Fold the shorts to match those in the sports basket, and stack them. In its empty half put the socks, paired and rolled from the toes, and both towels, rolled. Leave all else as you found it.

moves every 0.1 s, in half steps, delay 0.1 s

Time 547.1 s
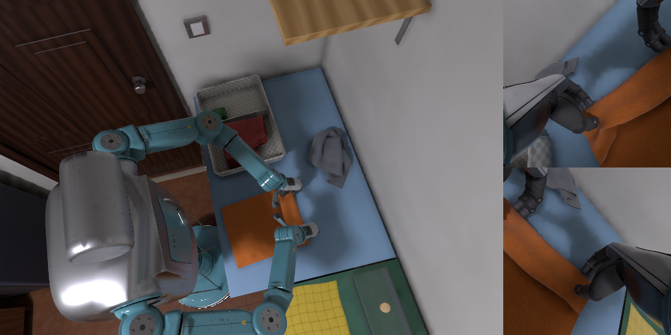C568 R529803298487599496594513531028t515526624i521569625m504570625e494721227 L518803341486599496406486469025t515473624i521434625m504431625e446723376

R501522498t500505499i500496500m500498500 L500522500t500498500i500501500m500502500e500506494
R500512500t499494502i500502501m500500501 L497516501e501502496
Ri500501500 Lt500497500
Rt500494501 L498502499
Rt500495500 Lt500501500m500501500
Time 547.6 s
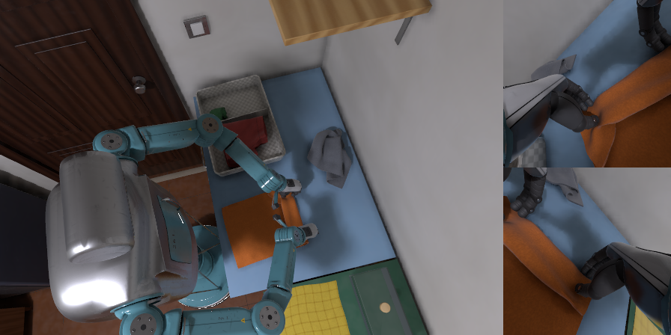C568 R529806298487599496594513532025t515528624i521568625m504568625e493723229 L518806341487599496406486469021t516471624i521435625m504434625e447724374

Rt500495500
Rt500504500i500495500m500495500 Lt500498499i500503500m500502500
R498502499t500504500 L498502499t501491498i500507499m500503500
R496502499t500505500i500495500m500495500 L496502499t501484495i499510497m500505498
Rt500505500i500495500m500495500 L496502501t501484495i499510496m500506498
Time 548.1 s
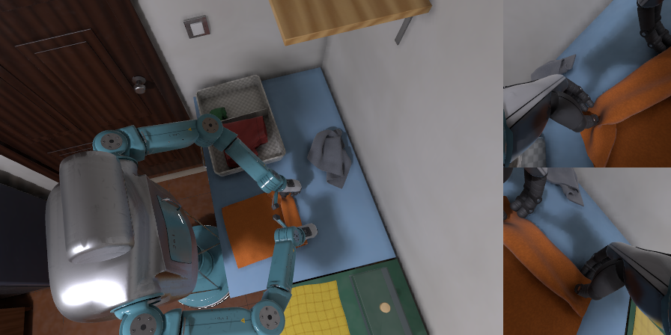C568 R529806298487599496594513532022t515527624i521564625m504564625e493724228 L518806340487599496406486469014t516467623i521439624m504436625e447724374

R498502499t500505500i500495500m500495500 L496502501t501488496i499508497
R498502499t500505500i500494500m500495500 Lm500503500
R496502499t500506500i500494500m500494500 L498502499m500502500
Rt500507500i500494500m500494500 L498502499t500495499i500505499m500503500
R496504499t500507499i500493499m500494499 L496500499
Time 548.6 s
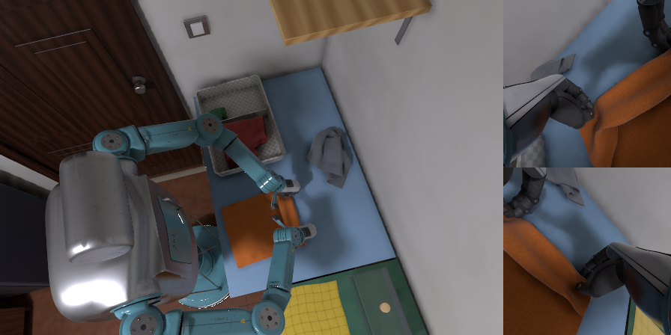C568 R528806298487599496594513532010t515531625i521557626m504557626e493724228 L517807340487599496406486469000t516456620i520445623m504443623e446725374

Ri500493499m500494499 L496500499t501494499i500507499m500503500
R497506497t500503499i500492499m500494499 Lt501493498i500507498m500503500
Rm500494500 Li500508497
Ri499497499m500494499 Lt501491497i500509497m500503499
Rt501508498i499495498m500498499
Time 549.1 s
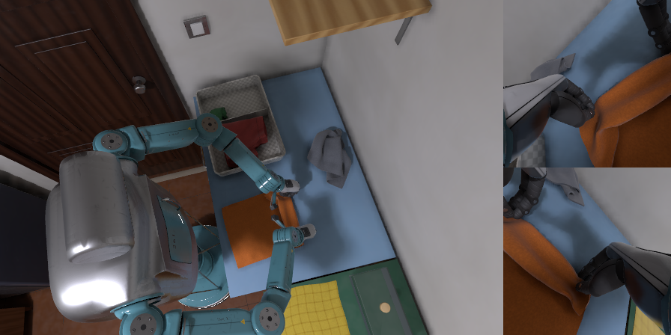C568 R528806298487599496594513532006t514530625i522552626m504551626e493724228 L516807340487599496406486469000t516455621i521446624m504446623e446725375

Rt502517495i498490496m500496497
Rt503524492i498485494m501494496 Li499509497m500502500
Rt503525491i498484493m501493496 Lt502491496
Ri499485494 Li499510496m500502500
Lt502490496m500502499
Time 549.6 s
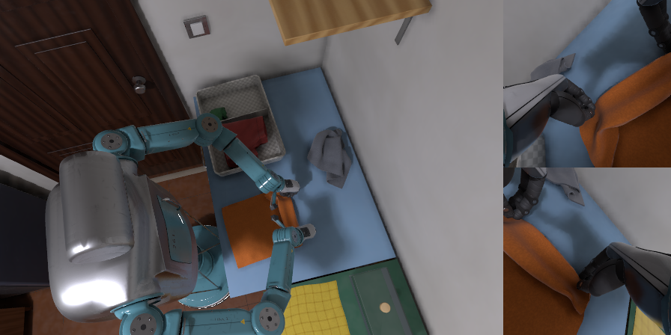C568 R528806298487599496594513532001t514534624i519551625m504551625e493724228 L516807340487599496406486469000t516455621i521447624m504448623e446725375

hold
R498500499501500496500 L498498499501500496500
R496492499503500490500t501523492 L498490499502500488500
R495482496505500483500 L496480499506500481500m500502500
R495474496508500475500e500496475 L492472498508498475500
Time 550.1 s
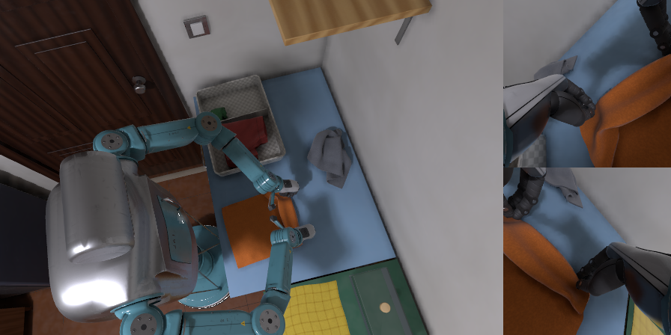C568 R528805297492600497594508532001t516534625i525549625m505551626e493724226 L516805340492600497405492469000t516455621i522447624m504448623e445725376

R494472498509500471500m500492496 L491470495509500471500i498510496
R494474498509500471500 L490474497509500471500t500506503i499500501m500499502
R494486498506500483500t501523492 L494486498506500481500t500503503i499502501m500501502
Li500503501m500502502
Li500502499m500499500
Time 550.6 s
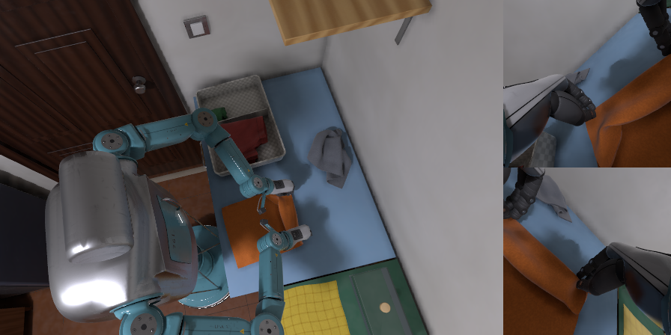C568 R527799297512599504594487532000t515535625i525549625m504551626e492724220 L515799340513599504406514469000t515459624i521447626m504449625e441726381

R500500500t502523491m501491496 L500500500t501494498i500506498m500502499
Ri495487494 L500498500498500506500t500499499i500500499m500497500
L502496501496500513500t500510500i500487501m500487501
L504496501494500517500t500519500i500479501m500482501
L504494501494500519500t500520500i500479499m500480500
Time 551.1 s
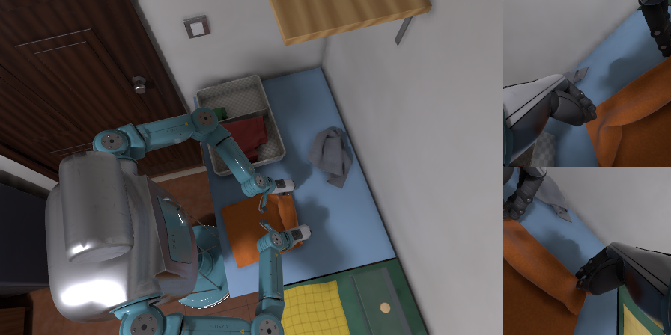C568 R527799297512599504594487532000t515535625i526547625m504552626e492724220 L515799340507600502405507468005t515463624i521445627m504442626e442725381

L504494501494500519500t500514500i500485499
L503494499494500517500
L502496501496500511500
hold
L500500500
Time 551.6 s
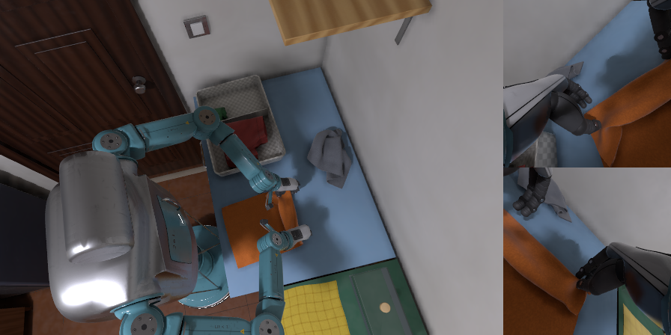C568 R527799297512599504594488532000t515535625i526547625m504552626e492724220 L515798340493600498405493468040t515481625i521426626m504426625e444722380

hold
hold
L502506501499500502500
L501512503499500504500
L502520501
L500526500
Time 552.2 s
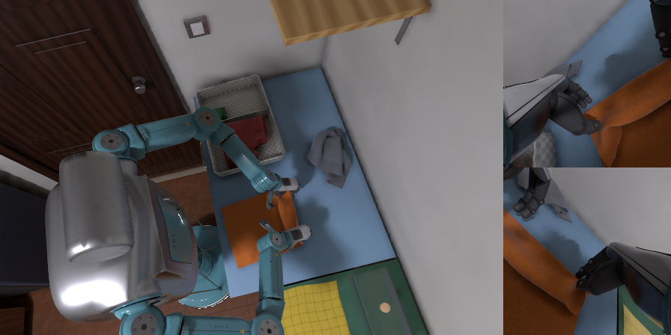C568 R527799297512599504594488532000t515535625i526547625m504552626e492724220 L515800340492600497406491468040t515481625i521426626m504426625e444723379

L500528500
L499526502e503506490
L500522500
L501516498
hold
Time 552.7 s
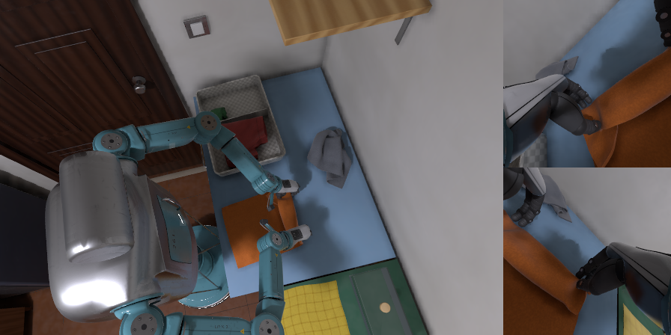C568 R527799297512599504594488532000t515535625i526547625m504552626e492724220 L515806340492600497406491468040t515481625i521426626m504426625e445725377

hold
L499504502t501500500
hold
hold
hold
hold
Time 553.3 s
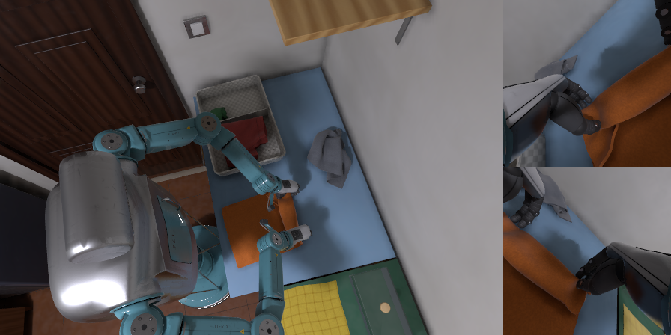C568 R527799297512599504594488532000t515535625i526547625m504552626e492724220 L515806340492600497406491468040t516481624i521426626m504426625e445725376

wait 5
L500502500
hold
L500504500
Lt499500500
hold
hold
L498502499t499496500i500505500m500504500
L496502499t500495500i500506500m500505500
L496502501t500495500i500506500m500505500
L494504500t500495500i500506500m500505500
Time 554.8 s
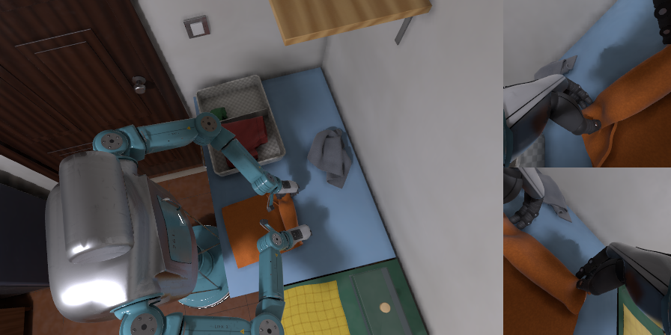C568 R527799297512599504594488532000t515535625i526547625m504552626e492724220 L515807340492600497406491468035t515479624i521429626m504429625e445725376

L494504498t500495500i500506500m500505500
L494502498t500495500i500506500m500505500
L494502500t500495500i500507500m500505500
L494502500t500495500i500507500m500505500
L494504498t500495500i500507500m500505500
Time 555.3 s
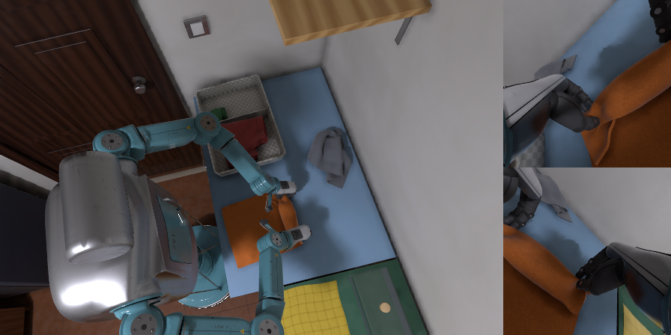C568 R527799297512599504594488532000t515535625i526547625m504552626e492724220 L514807339492600497406491468020t515472625i521439626m504437625e444726377

L494504498t500495500i500508499m500505500
L494502498t500494500i500508499m500505500
L494504500t500493500i500508499m500506500
L492504499t500493500i500508499m500506500
L492504498t500497499i500503499m500507499
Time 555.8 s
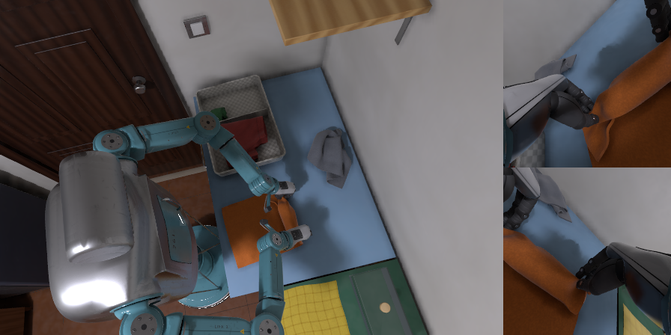C568 R527799297512599504594488532000t515535625i526547625m504552626e492724220 L513806339492600497406491468010t516469626i522445627m504443626e443726378

L492504498m500508499
Lt500496498m500508499
Lt500492498i500503499m501503499
L497504501t501483496i499509497m501503497
Lt502476493i498513495m501505496
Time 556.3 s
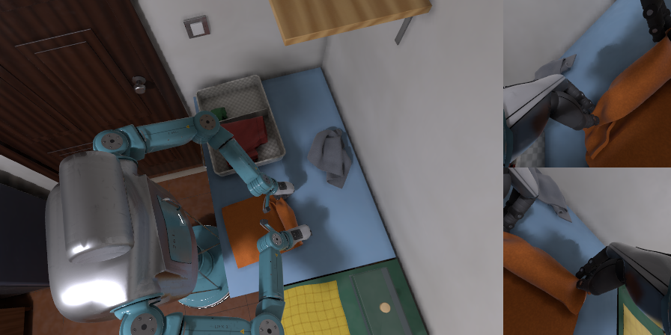C568 R527799297512599504594488532000t515535625i526547625m504552626e492724220 L512806338492600497406491468008t515471626i522449626m504449627e443726378

Lt502472491i498516494m500507496
hold
hold
hold
R500500500501500498500 L499496504504500495500m501506497
R500498500501500496500 L499488504506500489500t504473491
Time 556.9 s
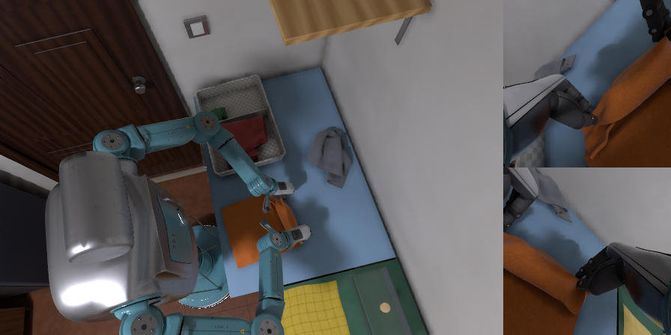C568 R527799297512599504594487532000t515535625i526547625m504552626e492725220 L512806338493600498405493468004t513469625i518451625m503450625e443726378

R498496499502500494500 L499478504506500481500
R497494501502500492500 L499470502509500473500m501506497
R496496501502500492500 L497470501509500471500i502515494
R496496499503500490500 L496474499509500471500
R495494496505500485500 L496480499511500472500
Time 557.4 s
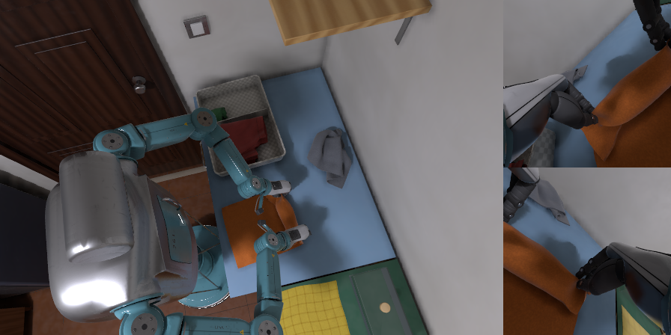C568 R527798297518598506593481531000t515535625i526547625m504552626e491725219 L512800339512599504406513468003t514469625i518451625m504450625e440726382

R492494498507500479500 L496484499511500472500e491512501
R490496497508500475500 L492488498509500471500e489514501
R489496496509500473500 L490490497509500471500e488518498
R487494496509500471500 L489492496509500471500e487520496
R487494496509500471500 L487494496509500471500e487522494
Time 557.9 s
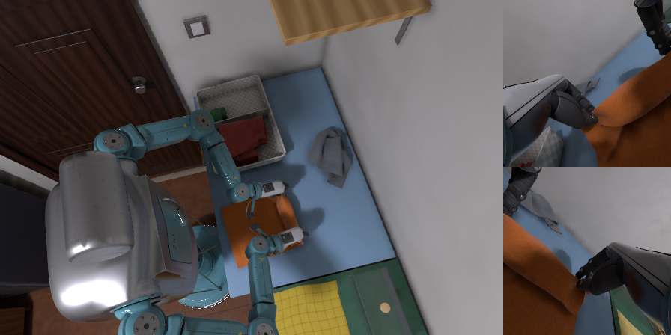C568 R525796296537592512587461529000t515535625i526547625m504552627e488730217 L511796339537592513413539471003t514468625i519451625m504450625e437730383

R485494495509500471500 L487494496509500471500e488522492
R482496496509500471500 L485496495509500471500
R480494496509500471500 L483496494509500471500
R481496494509500471500 L481500494509500471500
R483496494507500477500e490516505 L483500493507500477500
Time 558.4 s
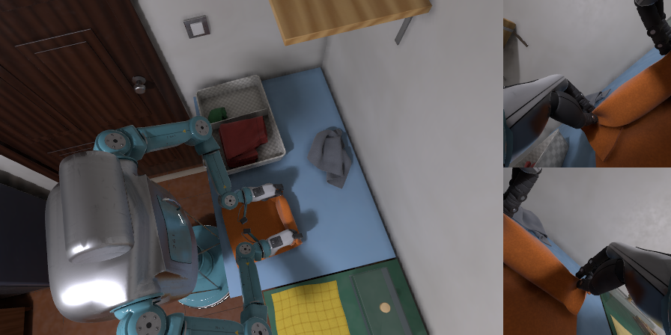C568 R521794295559578520574437525000t515536625i526547625m504552627e484736216 L508794338559578520426562475003t514468625i519451625m504449626e433736380

R489496496506500483500 L489502496506500483500m501507496
L494502498503500490500
R498500499
hold
hold
hold
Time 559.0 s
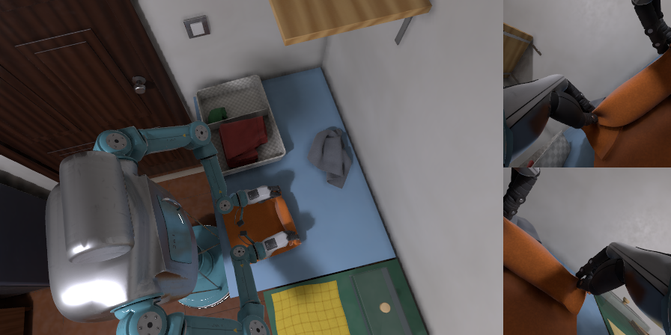C568 R520793295567571522567429522000t515536625i526547625m504552627e482739217 L506794337567571523433570477003t514468625i519451625m504449626e432740378

R494500498501500496500 L494498498501500496500
R487502496502500494500 L487498496502500494500
R479502493503500490500 L478500491503500490500
R473502491504500489500 L474500490504500489500e495510490
R472502489504500487500 L472500489504500487500e495510488
R474502490504500487500 L471502491504500487500
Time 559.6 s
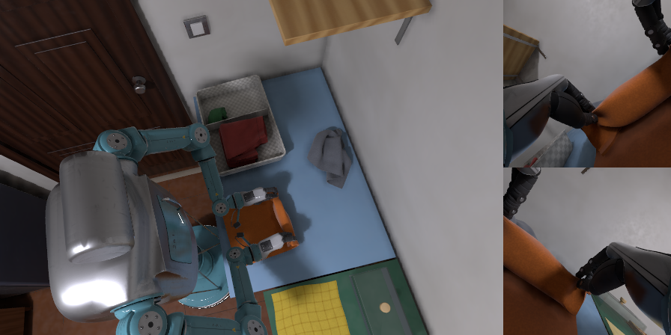C568 R516793293571566524563425521000t515536625i526547625m504552627e480741217 L502793336571566524437575479003t514468625i519451625m504449626e430742377

R473506491 L471504491503500490500
R473506493501500496500 L471506491
R473510491 L473510491501500498500
R475512492501500498500 L473512491
R477514493 L475514492503500499500
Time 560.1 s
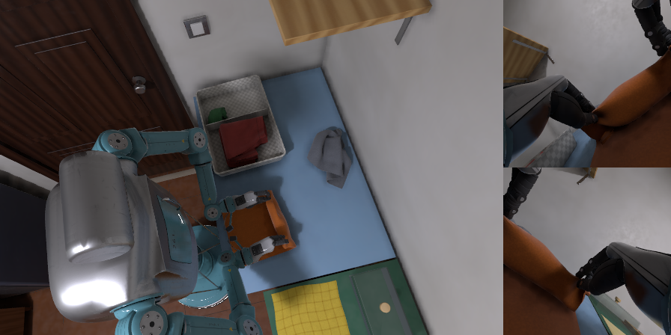C568 R509794291575561525558421519000t515536625i526547625m504552627e476745216 L495794333575561525442579481002t514468625i519451625m504449626e428745375

R477516493501500498500 L475516492
R479520493e492510506 L477518493e477520493
R479522493 L479520493e475522492
R483522495 L482522496
R485522495 L485522495
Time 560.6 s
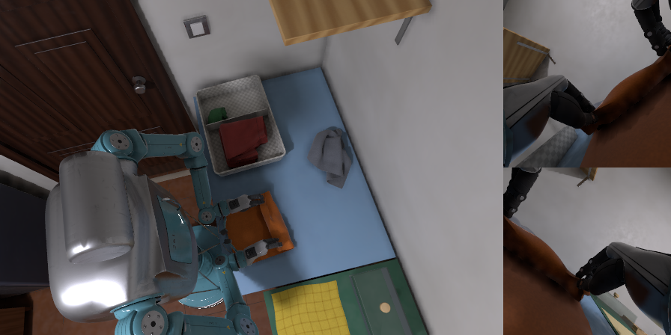C568 R503800289576560526557420519000t515536625i526547625m504552627e473748217 L488799331576560526443580482002t514468625i519451625m504449626e422750372

R489520496 L487520494
R492516498 L492516498
hold
hold
hold
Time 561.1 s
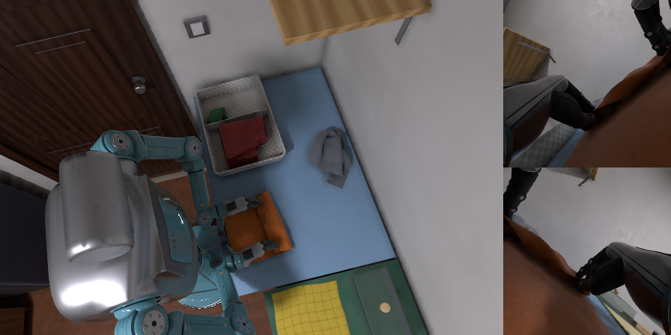C568 R501803288576560526557420519000t515536625i526547625m504552627e471750218 L486803330576560526443580482003t514468625i519451625m504449626e421752370

Rt502522492i493489495
R500498500t502515494i494494497m500496496 L500498500t503482494i501508497m500502498
R500496500t501502498i497506500m500506498 L500496500t502494497i502493501m500493499
R501496498t503493500i501509499m500512500 L500496500t501503499i501486501m500488500
R501496498t503491501i500517501m500513500 L500496500t501505499i500484500m500487499
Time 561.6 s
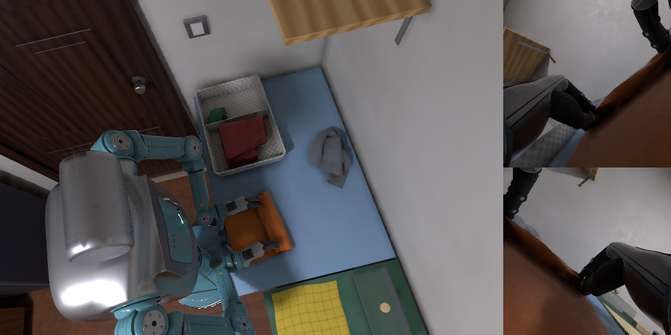C568 R501803288576560526557420519004t514536623i521553625m504557625e471750217 L486803330576560526443580482008t515467624i521445627m504443625e421752371

R500496500t502490501i500516500m500510500 L500496500t500506500i500486497m500490500
R496496499t500495500i500508500m500504499 L496496499i500492498m500496500
R492496498t500499500m500501500 L492498498t500501500i500498500
R489498496i500498500 L489498496e483508501
R487498496 L489498496t500495500i500499501e480510502
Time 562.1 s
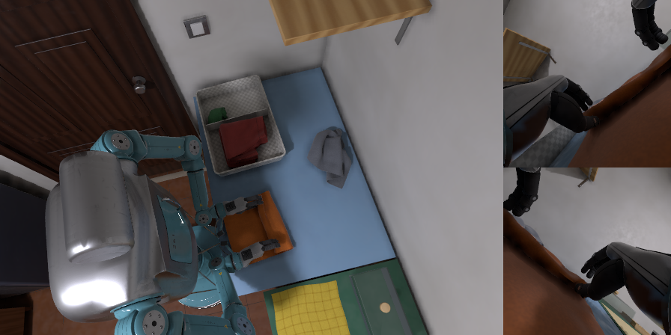C568 R500802288576560525557420519024t515528624i521567625m504566625e471750217 L485802330576560526443580482024t515473624i521433625m504434625e421752371

R487498496 L489498496t500491498i500501499m500502499
R490498497 L489498496i500502499
Lt500495499i500502499
R498500499 Lt500499500i500500501
Li500499500
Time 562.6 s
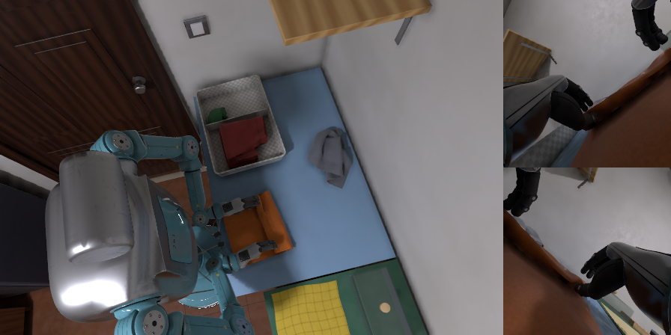C568 R497801287576560526557420519022t516528624i521565625m504566625e470750216 L482801329576560526443580482014t515464623i521434625m504436624e418753372

Lt500501500
Lt500502501i500499500m500500501
R500496500499500504500t500494500i500506500m500505500 L500496500497500503500t500503501i500498501m500498501
R502486501497500510500t500489500i500512500m500511500 L502488501495500509500t500510502i500494501m500493501
R504476501494500519500t500487500i500513500m500513500 L504478501494500517500t500517501i500490500m500487500
R503470503491500527500m500509500 L504470501491498527500t500518500i500489500m500487500
R505470504490500532500 L504470501490498532500
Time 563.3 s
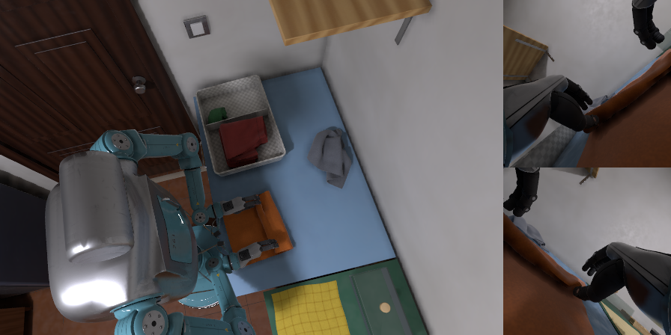C568 R497799287571566524563425521041t515519625i521575625m504575625e472748214 L483799329572566524438575479029t515473625i521428626m504430625e418752374

R506476502487500534500 L506476502488500532500
R508482502490500532500 L508482502488500532500t500502500e514474528
R511486504490500532500 L510486503489500534500
R515490505489500534500 L511490504489502534500
R517492505489500534500 L515492505489500534500
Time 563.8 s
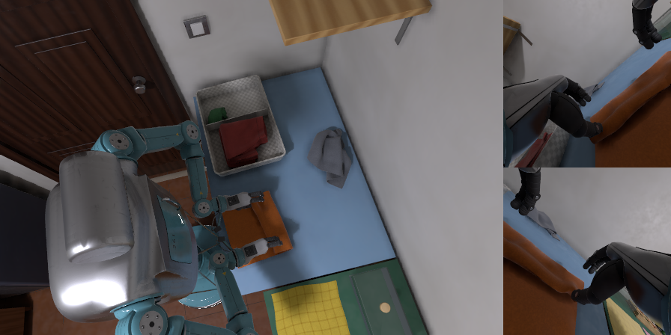C568 R499794288546588515583452528050t515514624i521579625m504579625e480739208 L484794329546588515417548472050t515486624i521421625m504421625e421744383

R519492506490500532500 L519492506490500532500
R523494507490500532500e528464503 L521494507490500532500e524470512
R529494509489500534500 L525496508489500534500
R530496510489500534500 L527496509489500534500
R530496510489500534500 L529496509489500534500
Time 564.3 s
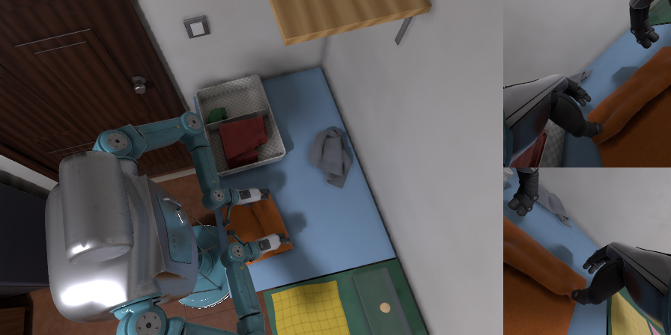C568 R503793289521598506593478531050t515514624i521579625m504579625e485732208 L487793330520598507408522468050t515486624i521421625m504421625e426738386

R532496510489500534500 L530496510489500534500
R532498510490500530500 L529498509490500530500
R527498509493500523500 L523498507491500522500
R517498506497500516500 L513498504494500513500
L506498502498500506500
